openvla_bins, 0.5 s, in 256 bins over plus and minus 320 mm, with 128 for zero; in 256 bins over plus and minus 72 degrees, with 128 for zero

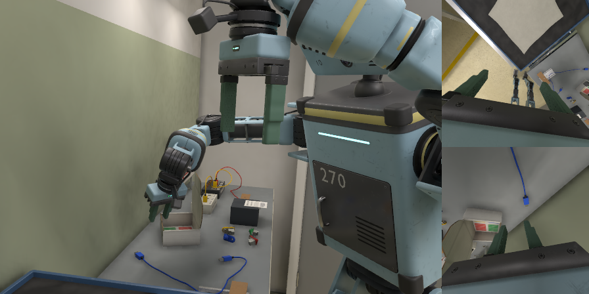R -188 209 1118, -30 80 52, -79 10 -61, 36. L 36 -25 511, -5 99 16, -43 -17 89, 110. Base. Camera 542, 5 -99 -16

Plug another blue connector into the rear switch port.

109 149 131 135 129 138 83 128 128 128 128 128 128 255 128 128 128
